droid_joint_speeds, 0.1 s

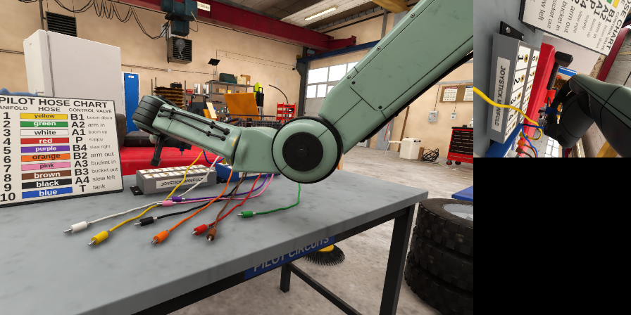R joints -20 34 69 -65 -65 -7, 811 27 994, 19 -90 -38, 98 19 5, 1, tips 22 41 128, 25 69 130, 8 54 76, -14 51 67. Torso joints 650. Camera 133 435 1100, 71 -68 -18, -69 -73 4

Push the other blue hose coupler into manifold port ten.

[0.35, 0.25, -0.39, 0.05, 0.34, 0.01, 1.00, 0.000, 0.000, 0.000, 0.000, 0.000, 0.000, 0.000, 0.000, 0.000, 0.000, 0.000, 0.000, -0.001]
